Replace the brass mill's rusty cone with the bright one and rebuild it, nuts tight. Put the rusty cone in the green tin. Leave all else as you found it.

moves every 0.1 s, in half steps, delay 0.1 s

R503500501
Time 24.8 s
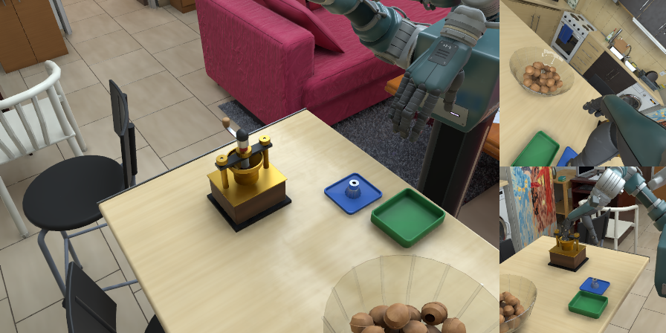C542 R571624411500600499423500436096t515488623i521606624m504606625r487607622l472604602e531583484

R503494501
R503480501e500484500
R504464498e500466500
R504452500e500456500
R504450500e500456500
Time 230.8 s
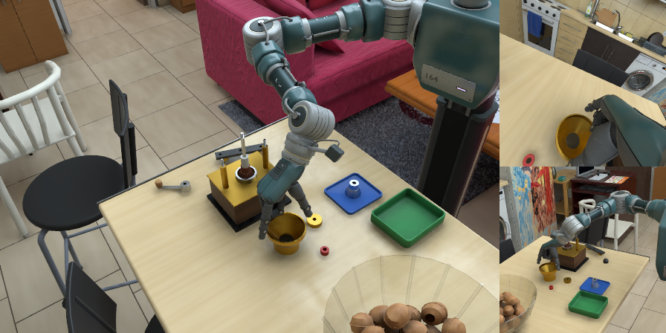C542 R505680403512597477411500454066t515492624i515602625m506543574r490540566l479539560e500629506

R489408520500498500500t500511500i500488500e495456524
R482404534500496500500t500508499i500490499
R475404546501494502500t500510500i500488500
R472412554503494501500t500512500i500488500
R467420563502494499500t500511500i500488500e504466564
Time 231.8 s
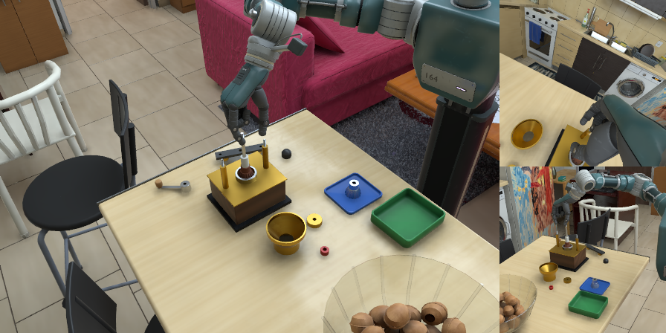C542 R489640431513597479415500448020t515522624i515570625m506543574r490540566l479539560e502613533

R479502540500498500500t501507499i501495499m500501500r500500499l500500499
R488516523t500499501i500503501m500500501r500500501l500500501
R498516510t500499501
R503510501i499503501
R504504498
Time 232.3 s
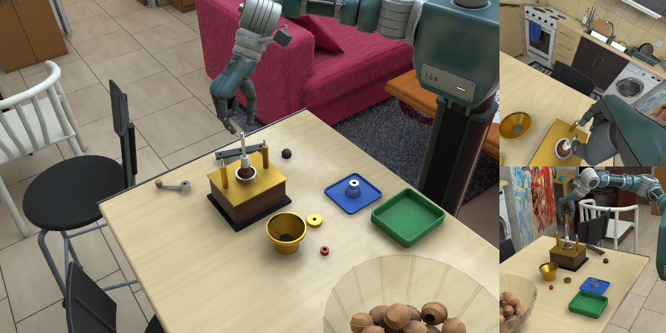C542 R484641439513597479415500447016t515525624i516568625m506543574r490540566l478539560e504615542

hold
hold
hold
R504512500
R504528500
R502550499
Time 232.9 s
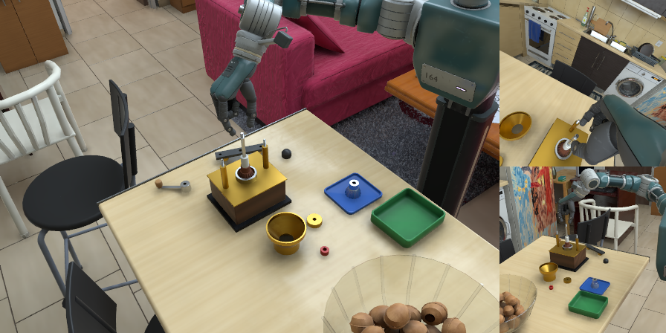C542 R484642439513597479415500447016t515525625i515569626m506543574r490540566l478539560e504616542

R502562499e501518508
R504568500e502518510
R504564500e502516510
R503552501e501516502
R502536499
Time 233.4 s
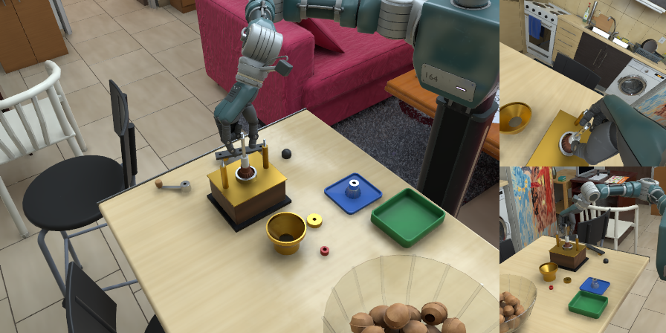C542 R484658439513597480415500447016t515525625i515569626m506543574r490540566l478539560e504620544

R504524500
R504512500
hold
R502500499
Rt500505500i500496500
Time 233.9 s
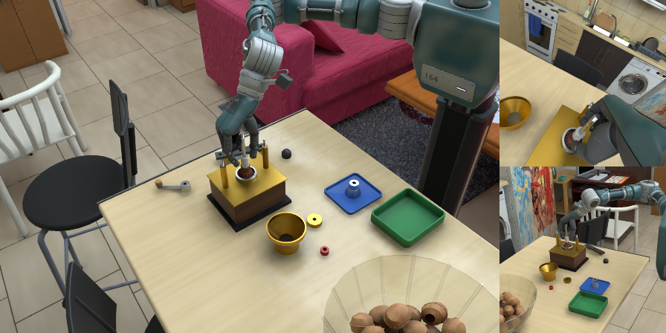C542 R484664439513597479415500447016t515525625i515569626m506543574r490540566l478539560e505622545

Rt500510500i501491500
Rt500504499i500496499
Rt500508498i500493498m500500499r500500499l501500498
Rt501510497i501491497m500500497r500500497l501500497
Ri501492498
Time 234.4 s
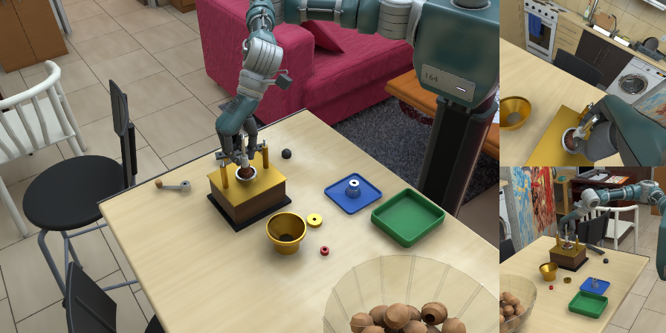C542 R484664438513597480415500447006t515532624i515561625m506543573r490540565l479539559e504622544

Rm500500497r500500497l501500497
Rm500500497r500500497
Rm500500497r500500497l500500498
Rt500508498m500500497r500500497l500500498
hold
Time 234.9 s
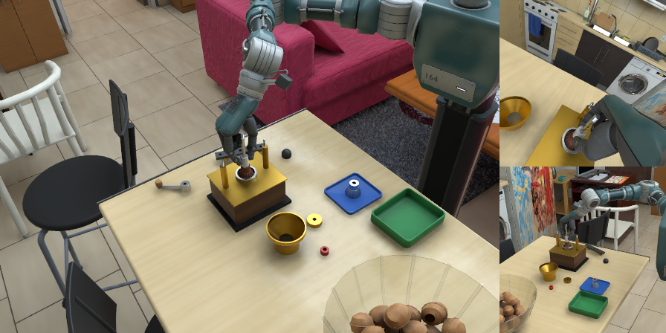C542 R484664438513597480415500447005t515532624i516561625m507544568r490540560l479539555e504622544

R503496501m500500497r500501497l500501498
R504484500
R504468498m500500497l500501498
R504446498
R502432499m500501498r499501499l500501499
R503424501
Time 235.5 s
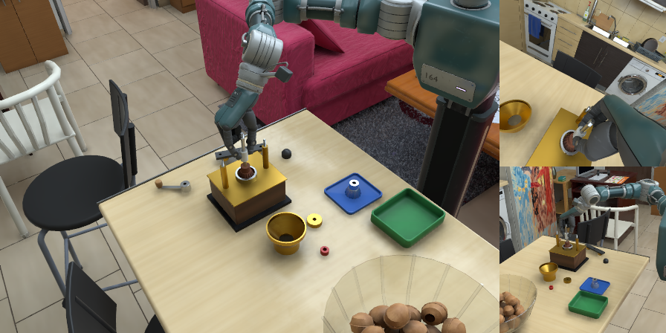C542 R484658438513597480415500447005t515532624i516561625m507544564r490541557l479541552e504620544

R502424499
R502430499m500501499r500501499l500501499
R503442501
R495464509
R484486518e506496517
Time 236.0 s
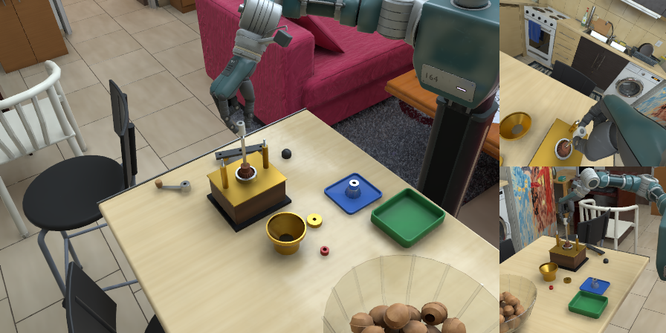C542 R484640439513597479415500447006t515533624i516561625m507545563r490542556l478542551e504615542

R470518531500498500500e510506533
R459544540500496500500
R451566548500494500500
R452580550500492500500
R455590546500492500500
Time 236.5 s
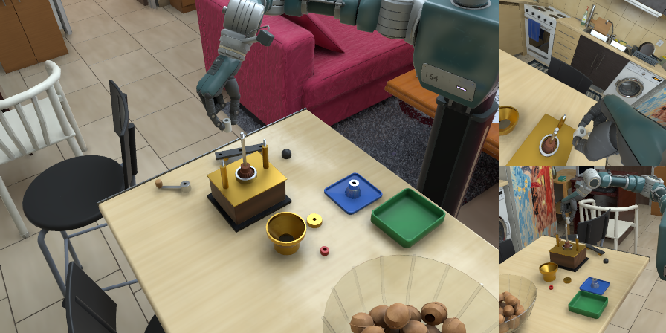C542 R475646447514597480417500445006t515533624i516561625m507545562r490542556l478542551e507618550

R460596542500492500500
R466600537498492501500
R470602531499492503500
R477598523501494502500e503516507
R487590515500494500500
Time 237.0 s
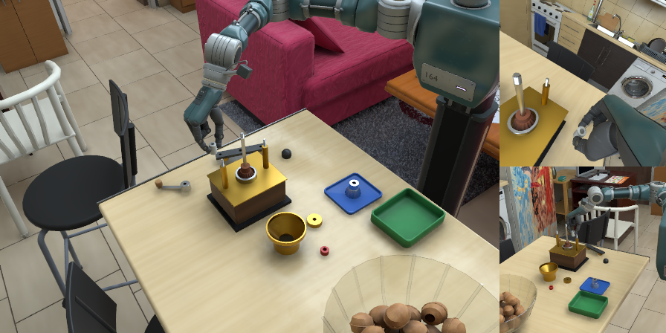C542 R464672458515597481421500438006t515533624i516561625m507545562r490542556l478542551e510625558

R493572510
R500558504500498500500
R503540501
R504528500
R504518498
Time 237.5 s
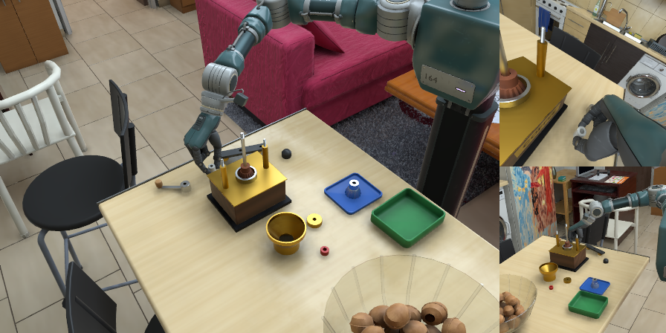C542 R462690460516597482423501436006t515533624i516561625m507545562r490542556l478542551e510629557

R504512498t501506499i501495499r500501500
Rt500502500i500498500
Rt500499500i500501500r500499500
Rt500498500r500499500
Rt500498500i500502500
